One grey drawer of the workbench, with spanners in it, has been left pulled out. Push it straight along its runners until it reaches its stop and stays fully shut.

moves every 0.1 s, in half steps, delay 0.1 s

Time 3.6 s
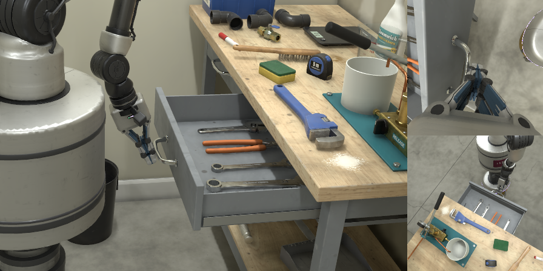C527 R481704619539592509411539479000e466565630

R589500522505502489500
R595500523505502487500
R597500524503502488500
R598500522503500488500
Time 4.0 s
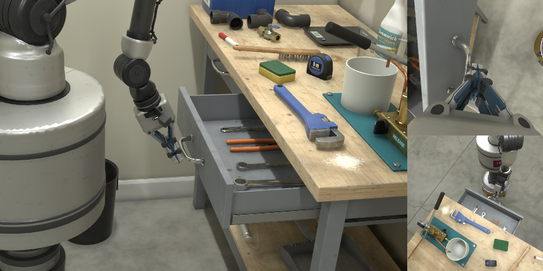C527 R499705623545589510413546480000e475566624

R596500521503500486500
R598500522505502487500
R596500521505502489500
R596498521503500488500
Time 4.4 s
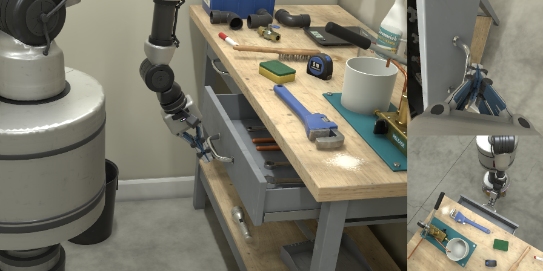C527 R517705627551585512417552481000e482568619

R596498521503500488500
R596498521503502486500
R594498521505502487500
R584498519505502489500
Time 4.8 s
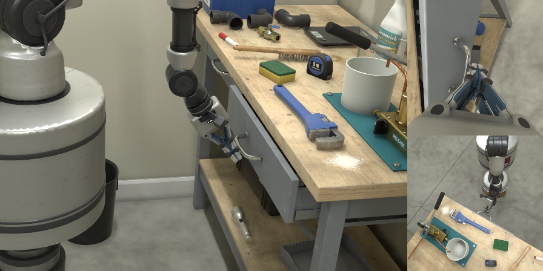C527 R536706632557581513421559481000e487572614

R568498515504500491500
R553498512502500492500
R541496509501500494500
R533496507
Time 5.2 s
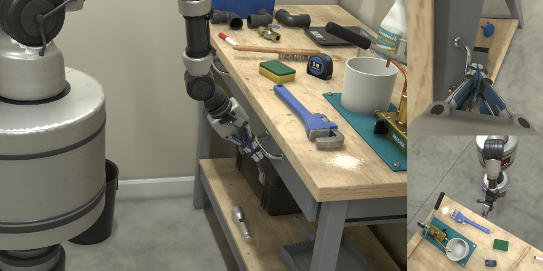C527 R549706634561578514424563482000e491577612

R525498506
R513500505
hold
hold
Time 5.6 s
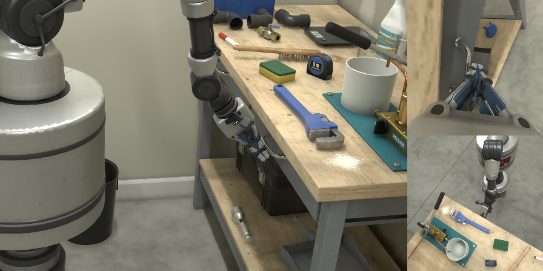C527 R551706635562577514425563482000e492578611

R486498499500502500540
R457496492500502502540
R423494485499502506540
R410488480498500508540
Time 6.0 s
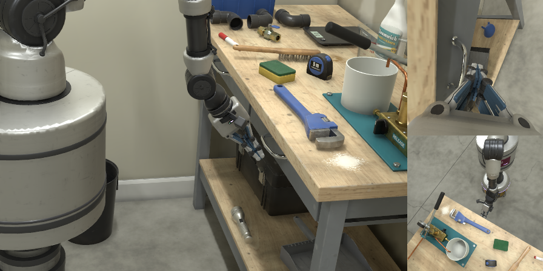C527 R546705634561578514424563482000e491576612

R408482479498500508540
R408478479498500510540
R410472480498500510540
R414468481498500510540
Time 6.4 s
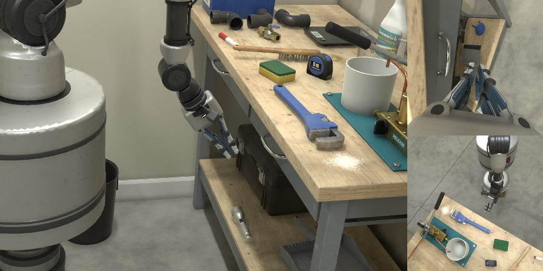C527 R527701630557581513421558482013e485568615

R426468483498500508540
R443472487499500506540
R463480490499500504540
R477486495499500504540
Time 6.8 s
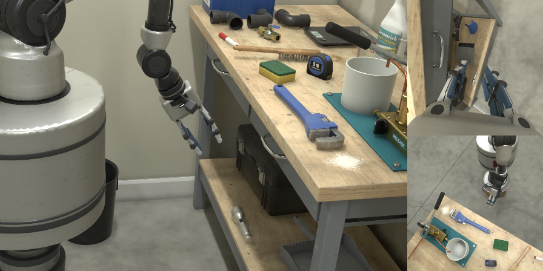C527 R514694627553584512418554481049e478559617

R486494497500500502540
R496498499500500502540
R498500498500500502540
R502500500500500500540
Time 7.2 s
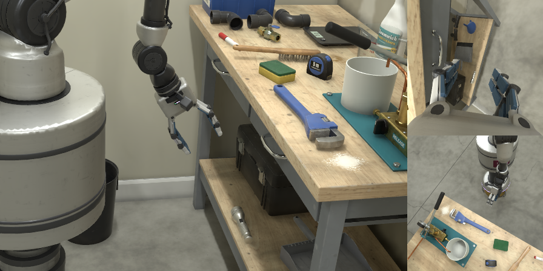C527 R511693626552585512417553481084e477557617

R500500500
hold
hold
hold
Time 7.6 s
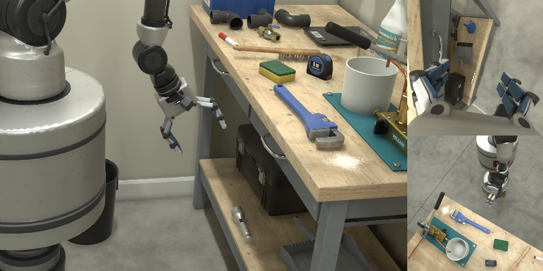C527 R511693626552585512417553481118e477557617

hold
hold
hold
hold
